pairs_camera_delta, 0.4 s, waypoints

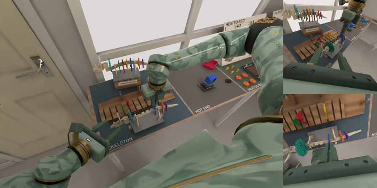R 59 39 586, 1 61 79, 92 -32 24, 5. L -111 122 473, 47 -32 82, 85 41 -32, 50. Base. Head -28 52. Camera 643, 0 -62 -79

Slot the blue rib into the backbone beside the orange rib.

R: position x=+0 y=+4 z=+5 rotation rx=-0.6 ry=-0.1 rz=+0.4 grip=-5 | L: position x=+0 y=+0 z=+0 rotation rx=+0.2 ry=-0.3 rz=+0.1 | base forward=+0 left=+0 turn_left=+0.0
